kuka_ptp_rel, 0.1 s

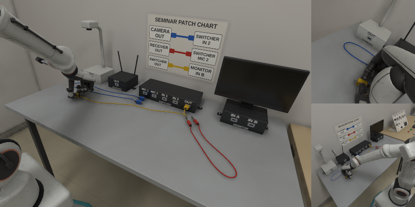R joints -27 -3 129 8 19 -2, 497 284 7, -7 20 -98, 95 30 0, 0, tips 24 51 155, 26 81 157, 9 61 105, -14 57 94, -30 56 85. Torso joints 271. Base. Camera 41 -487 467, 73 45 -51, 56 -83 6

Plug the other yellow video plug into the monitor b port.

PTP_REL {A1 -1.03, A2 -0.31, A3 0.15, A4 -9.22, A5 0.08, A6 11.97}
SET_thumb({thumb_x 0.0, thumb_y 1.9, thumb_z -1.0})
SET_index({index_x 0.0, index_y -1.0, index_z -1.2})
SET_middle({middle_x 0.0, middle_y -1.9, middle_z -2.1})
SET_little({little_x 0.1, little_y 1.0, little_z -1.1})
